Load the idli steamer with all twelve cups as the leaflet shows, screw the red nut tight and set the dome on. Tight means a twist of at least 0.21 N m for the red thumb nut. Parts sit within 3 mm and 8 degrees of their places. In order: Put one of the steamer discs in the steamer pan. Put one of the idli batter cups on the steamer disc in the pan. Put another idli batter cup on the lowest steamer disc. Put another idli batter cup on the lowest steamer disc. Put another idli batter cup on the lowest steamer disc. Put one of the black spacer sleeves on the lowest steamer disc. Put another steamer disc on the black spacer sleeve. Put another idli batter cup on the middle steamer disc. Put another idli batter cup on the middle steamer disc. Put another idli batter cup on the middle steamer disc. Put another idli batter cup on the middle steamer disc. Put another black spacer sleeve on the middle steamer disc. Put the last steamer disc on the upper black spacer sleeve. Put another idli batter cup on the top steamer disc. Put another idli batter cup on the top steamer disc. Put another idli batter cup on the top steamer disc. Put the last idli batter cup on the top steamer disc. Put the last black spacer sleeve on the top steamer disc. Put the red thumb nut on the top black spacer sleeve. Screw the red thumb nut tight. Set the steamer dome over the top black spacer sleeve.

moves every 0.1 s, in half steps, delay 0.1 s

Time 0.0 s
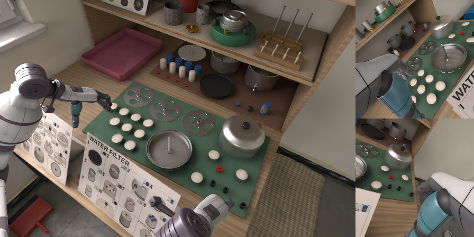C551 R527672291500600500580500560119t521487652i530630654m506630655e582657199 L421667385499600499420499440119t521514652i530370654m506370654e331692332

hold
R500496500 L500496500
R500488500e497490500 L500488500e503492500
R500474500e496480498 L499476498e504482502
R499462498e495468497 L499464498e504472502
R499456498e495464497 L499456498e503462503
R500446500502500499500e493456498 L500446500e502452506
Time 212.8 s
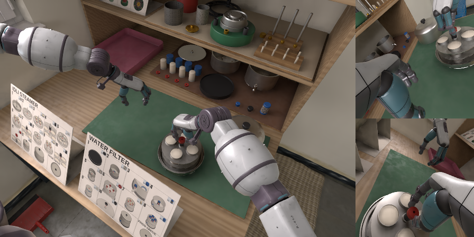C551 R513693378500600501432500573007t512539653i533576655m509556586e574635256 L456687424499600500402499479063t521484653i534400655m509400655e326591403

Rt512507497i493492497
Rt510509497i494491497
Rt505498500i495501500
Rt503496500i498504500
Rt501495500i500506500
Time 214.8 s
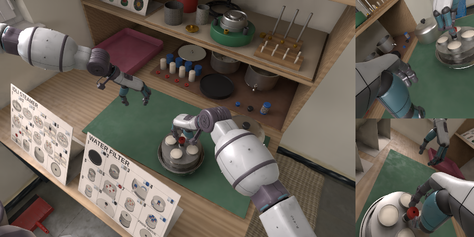C551 R513693378500600501432500573007t511538653i533576655m509556586e574635255 L456687424499600500402499479063t521484653i534400655m509400655e326591403

Rt512508497i494492497
Rt510510497i495491497
Rt504498500i496502500
Rt502496500i499505500
Rt500495500i501505500
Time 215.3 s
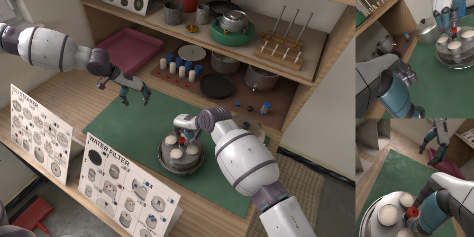C551 R513693378500600501432499573015t521533653i523581654m509556586e574635255 L456687424499600500402499479063t521484653i534400655m509400655e326591403

Rt494498500i506503500
Rt487502500i513498500
Rt483508500i517493500
Rt485510500i514491500
Rt494510499i505491499
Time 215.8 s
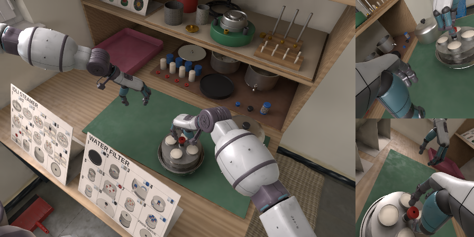C551 R513693378500600501432500573010t504536653i541578655m509556586e574635255 L456687424499600500402499479063t521484653i534400655m509400655e326591403

Rt503511499i497490498
Rt509511499i493489497
Rt510506500i494492498
hold
Rt510504500i495493498
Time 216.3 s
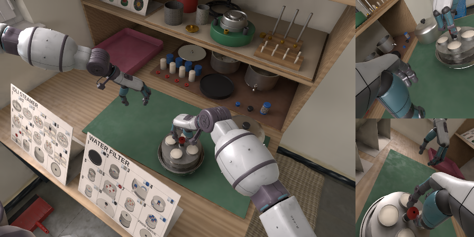C551 R513692378500600501432500573001t505543653i539573654m509556586e574635255 L456687424499600500402499479063t521484653i534400655m509400655e326591403

Rt511504499i494494497
Rt512504499i492494497
Rt513505498i492494497
Rt513506498i492492497
Rt512508497i493491497
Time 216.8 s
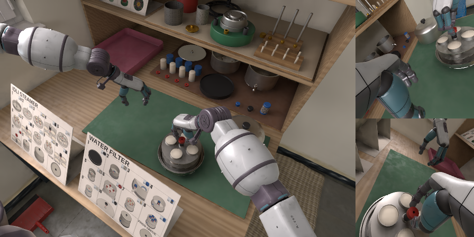C551 R513692378500600501432499573009t513538653i531578655m509556586e574635256 L456687424499600500402499479063t521484653i534400655m509400655e326591403

Rt510509497i495491497
Rt504498500i496501500
Rt502496500i499504500
Rt501495500i500505500
Rt497496500i504504500
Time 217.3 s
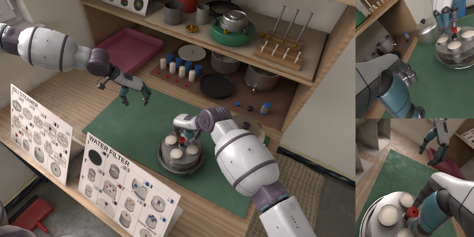C551 R513693378500600501432499573016t521532653i523582655m509556586e574635255 L456687424499600500402499479063t521484653i534400655m509400655e326591403

Rt489500500i510500500
Rt483505500i515495500
Rt483510500i515491500
Rt490510499i509491499
Rt500511499i501490498
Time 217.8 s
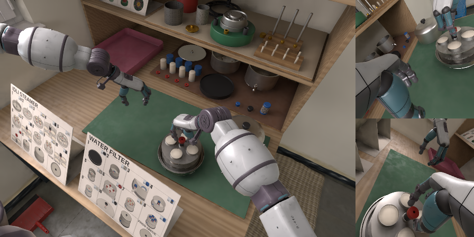C551 R513693378500600501432500573010t503537653i541577655m509556586e574635255 L456687424499600500402499479063t521484653i534400655m509400655e326591403

Rt507511499i495489498
Rt510510499i494489498
Rt509504500i495493498
Rt509503500i495494498
Rt510503499i494495497
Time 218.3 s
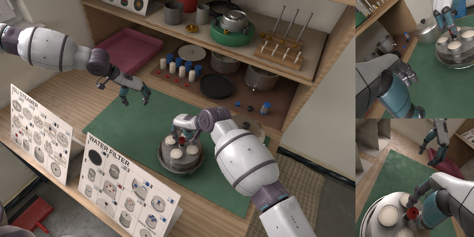C551 R513692378500600501432499573000t506544653i539571654m509556586e574635255 L456687424499600500402499479063t521484653i534400655m509400655e326591403

Rt511504499i493495497
Rt512504498i492495497
Rt513505498i492494497
Rt513507498i493493497
Rt511508497i494492497
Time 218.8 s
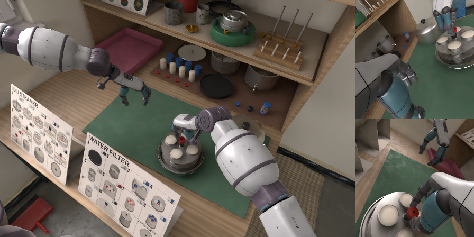C551 R513693378500600501432499573010t514537653i529577654m509556586e574635255 L456687424499600500402499479063t521484653i534400655m509400655e326591403

Rt510510497
Rt504498500i498503500
R499500498t502495500i500506500
Rt499495500i501505500
Rt493498500i507502500
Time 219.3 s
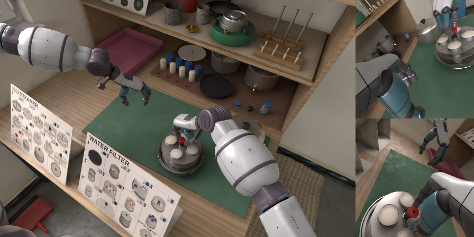C551 R513693378500600501432500573018t521531653i524583654m509556586e574635255 L456687424499600500402499479063t521484653i534400655m509400655e326591403

Rt486504500i514497500
Rt483509500i517492500
Rt487510500i512490500
Rt496510500i504490500
Rt504511499i496490498
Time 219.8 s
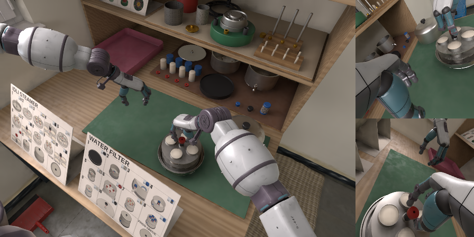C551 R513693378500600501432500573004t503540653i543574655m509556586e574635255 L456687424499600500402499479063t521484653i534400655m509400655e326591403

Rt508511499i493489497
Rt509506500i494492498
Rt509505500i495493498
Rt510504499i495494497
Rt511504499i493494497
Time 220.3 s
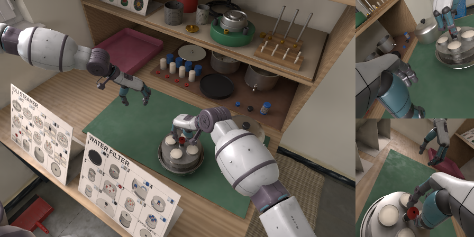C551 R513693378500600501432500573002t506542653i538573655m509556586e574635255 L456687424499600500402499479063t521484653i534400655m509400655e326591403

Rt512504498i492494496
Rt514505498i492494497
Rt514507498i493493497
Rt512508497i493491497
Rt510509497
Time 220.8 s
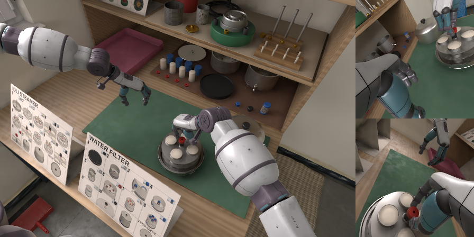C551 R513693378500600501432499573011t518536653i527579655m509556586e574635255 L456687424499600500402499479063t521484653i534400655m509400655e326591403

Rt504498500i497501500
Rt501496500i499504500
Rt500495500i500505500
Rt495497500i504503500
Rt488501500i512499500
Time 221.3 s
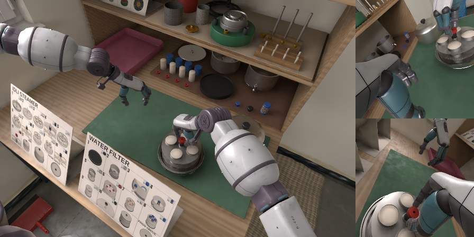C551 R513693378500600501432499573018t521531653i524583654m509556586e574635255 L456687424499600500402499479063t521484653i534400655m509400655e326591403

Rt483507500i517494500
Rt484510500i515491500
Rt492510499i507491499
Rt502510499i499490498
Rt508511499i494489497
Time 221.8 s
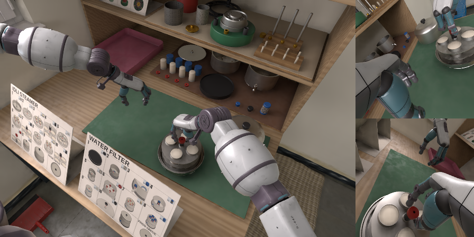C551 R513693378500600501432500573004t502541653i542574654m509556586e574635255 L456687424499600500402499479063t521484653i534400655m509400655e326591403

Rt510507500i494492498
hold
Rt509504500i495494498
Rt510504499i494495498
Rt511504498i493495497
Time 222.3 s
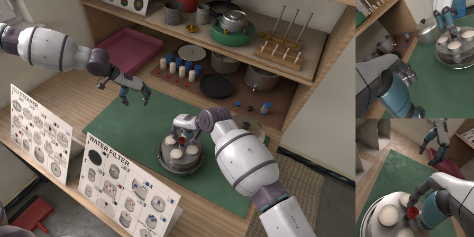C551 R513693378500600501432500573002t508542653i537573654m509556586e574635255 L456687424499600500402499479063t521484653i534400655m509400655e326591403

Rt512504498i492495497
Rt512506498i492494497
Rt512507498i493493498
Rt511509497i495492497
Rt506498500i496502500
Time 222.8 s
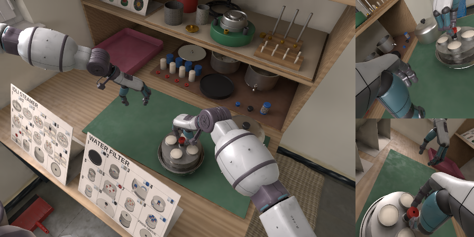C551 R513693378500600501432499573011t517536653i527578655m509556586e574635255 L456687424499600500402499479063t521484653i534400655m509400655e326591403

Rt503497500i497503500
Rt502495500i499505500
R500500500t498496500i502504500
Rt491499500i509501500
Rt484505500i515496500
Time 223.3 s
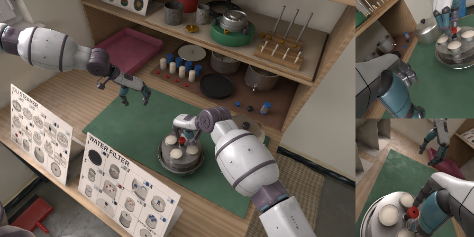C551 R513693378500600501432500573019t519530653i527584654m509556586e574635255 L456687424499600500402499479063t521484653i534400655m509400655e326591403

Rt482509500i516491500
Rt489510500i511491500
Rt498510499i502491499
Rt506511499i495490498
Rt509511499i493489497
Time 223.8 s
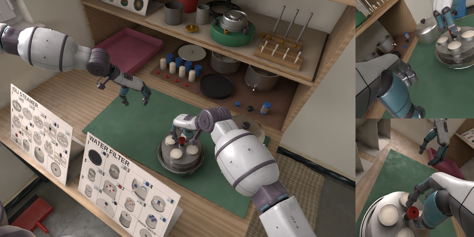C551 R513693378500600501432500573002t503542653i542573654m509556586e574635255 L456687424499600500402499479063t521484653i534400655m509400655e326591403

Rt509505500i495493498
Rt509504500
Rt510504499i495494497
Rt511503499i493495497
Rt513504498i492495497
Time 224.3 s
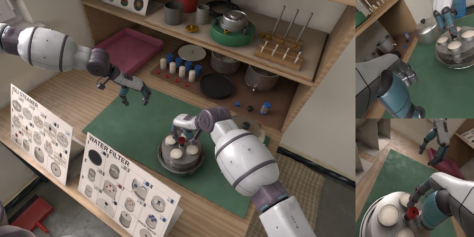C551 R513693378500600501432500573002t507542653i538573654m509556586e574635255 L456687424499600500402499479063t521484653i534400655m509400655e326591403

Rt513505498i491494497
Rt513507498i492493497
Rt512508497i494492497
Rt510510497
Rt505498500i498502500
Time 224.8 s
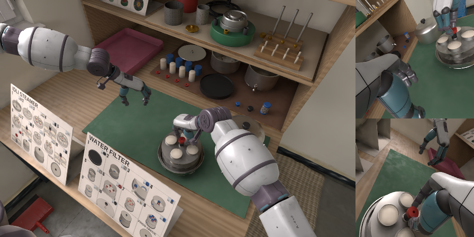C551 R513693378500600501432499573011t519536653i525579654m509556586e574635255 L456687424499600500402499479063t521484653i534400655m509400655e326591403

Rt502495500i499505500
Rt501495500i500505500
Rt495497500i506502500
Rt487502500i513498500
Rt482508500i516493500
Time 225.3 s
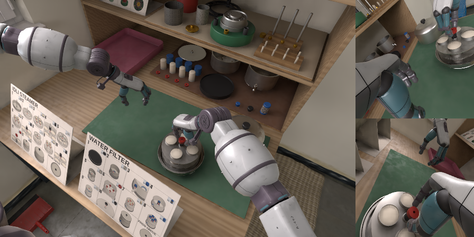C551 R513693378500600501432500573019t518530653i527584654m509556586e574635255 L456687424499600500402499479063t521484653i534400655m509400655e326591403

Rt485510500i514491500
Rt494510500i506491500
Rt504511499i498490498
Rt509511499i493488497
Rt510506500i494492498
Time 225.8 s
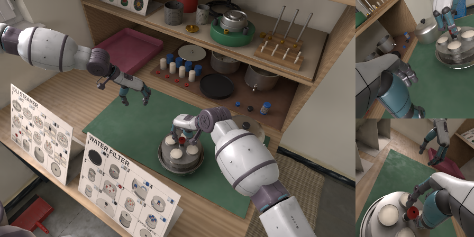C551 R513693378500600501432500573000t504544653i541572654m509556586e574635255 L456687424499600500402499479063t521484653i534400655m509400655e326591403

hold
Rt510504499i494493497
Rt510504499i493494497
Rt512504498i492494496
Rt512505498i492494497
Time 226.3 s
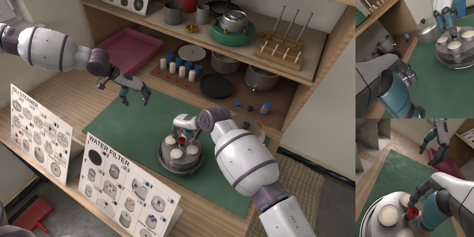C551 R513693378500600501432500573005t509540653i536575655m509556586e574635256 L456687424499600500402499479063t521484653i534400655m509400655e326591403

Rt512507498i492493497
Rt512508497i493492497
Ri495491497
Rt505498500i496501500
Rt503496500i498504500
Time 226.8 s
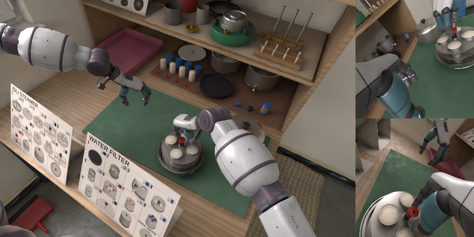C551 R513693378500600501432500573011t520536653i525579654m509556586e574635255 L456687424499600500402499479063t521484653i534400655m509400655e326591403

Rt502494500i499505500
Rt497496500i503504500
Rt489500500i510500500
R500502500t483506500i516495500
Rt483510500i516491500
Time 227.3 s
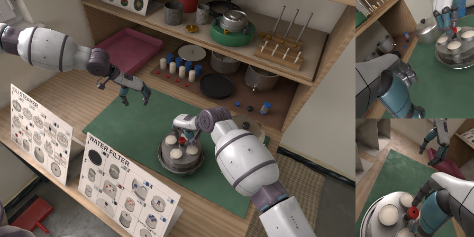C551 R513693378500600501432500573017t511532653i533582655m509556586e574635255 L456687424499600500402499479063t521484653i534400655m509400655e326591403

Rt490510500i509491500
Rt500510500i501490499
Rt508511499i495489497
Rt510510499i494489497
Rt509505500i495493498
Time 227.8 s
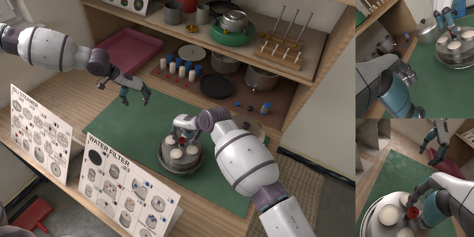C551 R513693378500600501432500573000t505545653i540571654m509556586e574635255 L456687424499600500402499479063t521484653i534400655m509400655e326591403

Rt509503500i495494498
Rt510503499i494495497
Rt511503498i492495497
Rt513504498i492495497
Rt514505498i492495497
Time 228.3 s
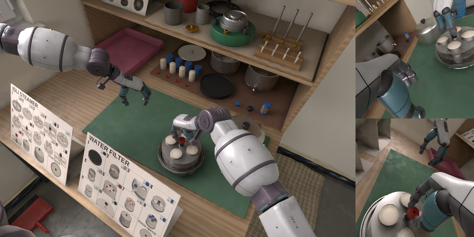C551 R513693378500600500432500573004t509540652i535575654m509556586e574636255 L456687424499600500402499479063t521484653i534400655m509400655e326591403

Rt514506498i493494497
R502498499500500500500t513508498i494493497
hold
Rt507506498i498494498
R501498502t505499500i498501500
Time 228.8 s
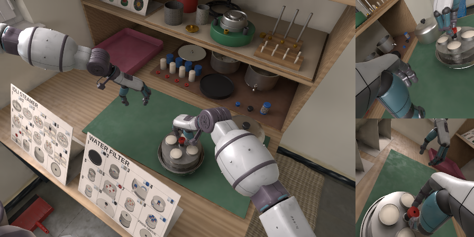C551 R513693377500600501431499573010t517536652i525579654m509556586e574636255 L456687424499600500402499479063t521484653i534400655m509400655e326591403

Rt504494500i498506500
hold
hold
hold
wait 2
Rm500500502
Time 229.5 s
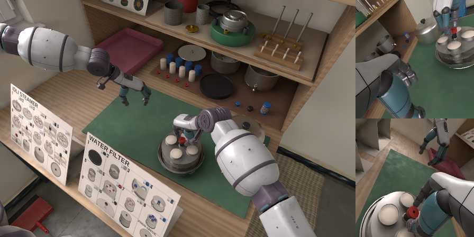C551 R513693378500600501432500573019t521531652i523585654m509556586e574635255 L456687424499600500402499479063t521484653i534400655m509400655e326591403

Rt500500501i499501501m500500503
hold
R500496500t500495501i499506501m500500503
R500488500t500491500i499508500
R500474500t500490500i499509500m500500502
R500458500m500499502
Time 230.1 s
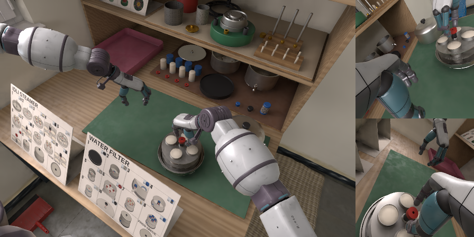C551 R513691378500600500432500573029t521525653i522592655m509556591e574635255 L456687424499600500402499479063t521484653i534400655m509400655e326591403

R500458500t500497500
R500476500
Rm500499501
hold
hold
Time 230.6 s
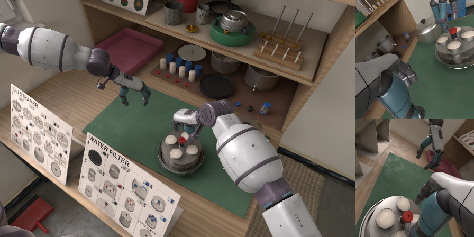C551 R513685378500600501432499573035t521520653i521596655m509554593e575633256 L456687424499600500402499479063t521484653i534400655m509400655e326591403

Ri500502500
Rt500493501i502509501m499501510
Rt500482501i505517501m498511535
Rt500473500i509526500m499544556
Rt501478499i509522499m501570549
Rt500483497i507512498m502563525
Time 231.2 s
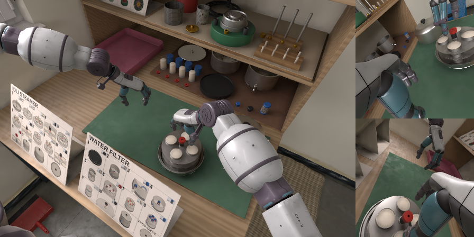C551 R513685378500600501432499573080t521498654i528619656m507577642e575633256 L456687424499600500402499479063t521484653i534400655m509400655e326591403

Ri504507498
Rm501514499
hold
hold
hold
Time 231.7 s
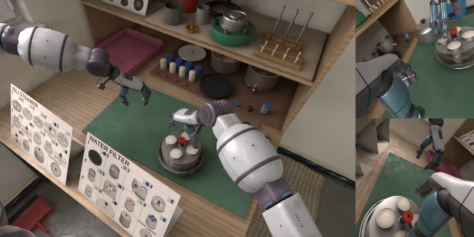C551 R513685378500600501432499573119t521487652i533629654m509630654e575633256 L456687424499600500402499479063t521484653i534400655m509400655e326591403

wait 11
R500504500t500507501i500498500m500498500
R499508498t500510502i500495501m500494500
R499512498t500513501i500492500m500491500
R500512497t500512500i500493499m500490500e502498496
R502510499t500511500i500494498m500489500
R500508500t500510500i500494499m500489500
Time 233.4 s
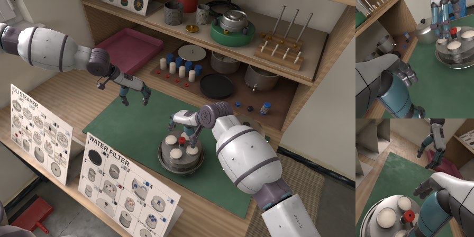C551 R513687377500600501432499573097t521502653i533618655m509620654e575633255 L456687424499600500402499479063t521484653i534400655m509400655e326591403

R500510500t500510500i501492500m500489500
R500512500t500511500i501490500m500489500
R500512500t500511500i500489500m500489500
R499510498t500510500i500489500m500489500
R499510498t500509500i500489500m500489500
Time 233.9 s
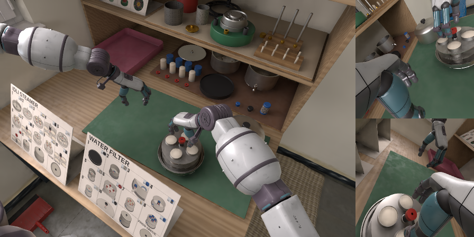C551 R513690377500600500432500573066t521518653i534604654m509603654e574634255 L456687424499600500402499479063t521484653i534400655m509400655e326591403

R500510500t500508500i500489500m500489500
R500510500t500507500i500489500m500490500
R500508500t500501500i500495500m500495500
R502506499t500502500i500495500m500497500
Ri500499500
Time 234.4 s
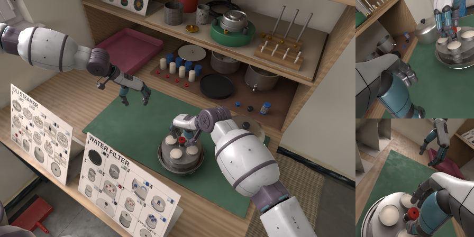C551 R512692377500600501432500573042t521527653i534590654m509589654e574635255 L456687424499600500402499479063t521484653i534400655m509400655e326591403

Rt501505499i500498500m500497499
Rt500501500i500499500m500499500
Rt500503500i500498500m500498500
Rt500501500i500498500
Rt500504500i500496500m500496500
Rt500504500i500496500m500496500
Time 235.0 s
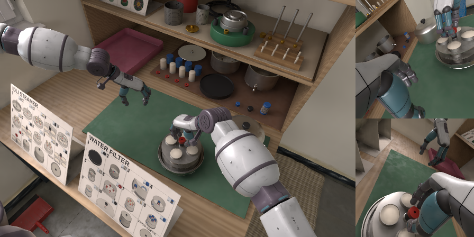C551 R513692377500600501432499573035t521530653i534586654m509586654e574635255 L456687424499600500402499479063t521484653i534400655m509400655e326591403

Ri500496500m500496500
Rt500503500i500496500m500496500
Rt500503500i500496500m500496500
Rt500503500i500496500m500496500
Rt500501500i500495500m500496500
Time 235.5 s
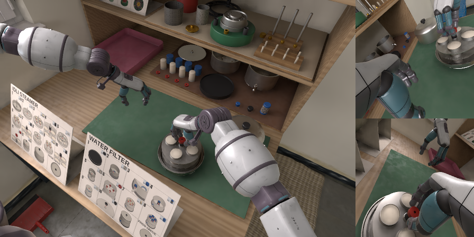C551 R513692377500600501432500573025t522535653i534581654m509580654e574635255 L456687424499600500402499479063t521484653i534400655m509400655e326591403

Rt500499500i500501500m500496500
Rt500507498i499497499m500498499
Rt501518495i499493497m500494497
Rt502521494i499490497m499493496
Rt502519495
Rm499492497
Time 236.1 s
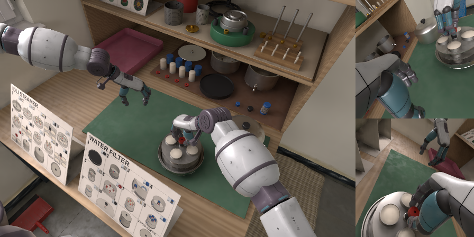C551 R513693377500600501432500573019t521538653i534578654m508577654e574635255 L456687424499600500402499479063t521484653i534400655m509400655e326591403

hold
R498500501
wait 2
Rt503521493i498490497m500492496
Rt502518495i498491498m500493497
Rt503521493i498490497m500492496
Rt503523492i498488496m500490496
R498500501500502500500t503526491i498487496m500489496
R498500501500518500500
R499500498500536500500
R499500498501546502500t504526491
R498500501501546502500
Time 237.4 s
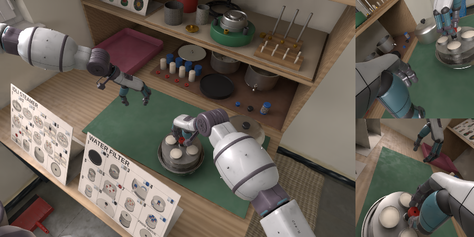C551 R513693377500600500444500583019t519538652i534577654m509577654e574635253 L456687424499600500402499479063t521484653i534400655m509400655e326591403

R498500501500546500500
R501500502500546500500t508526491i498489496m499488494e499506493
R501500502502548499500
R501500502502548499500
R501500502500546500500t509526492
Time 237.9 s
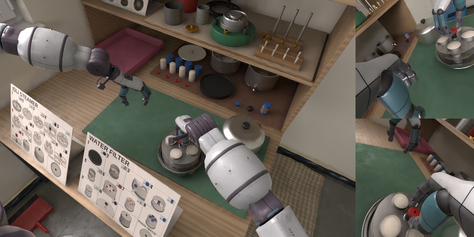C551 R512693377499600501486499599019t517538652i534576654m510578654e574639250 L456687424499600500402499479063t521484653i534400655m509400655e326591403

R501500502499546498500
R501500502499548498500t511527492m498487495
R501500502500546497500
R503500503502536499500e493512519
R503500503500524500500t512527491
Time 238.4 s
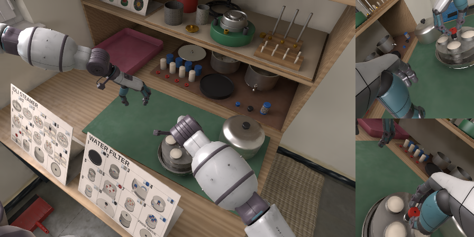C551 R512693377499600501521499598019t517538653i534576654m509578654e572644253 L456687424499600500402499479063t521484653i534400655m509400655e326591403

R501500502499518498500
R501500502499516498500 L501500502
R501500502499516498500
R501500502500516500500t513527491
hold
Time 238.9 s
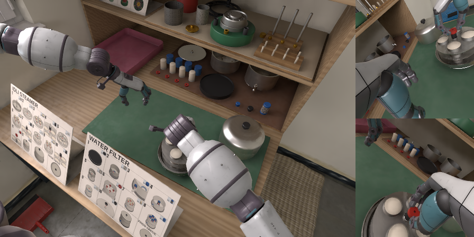C551 R512692377499600501536500593018t517538653i534576654m508576654e570645256 L456687424499600500402499479063t521484653i534400655m509400655e326591403

Rt514527490
hold
hold
R500500500500500500500t515527491i497489496
hold
hold
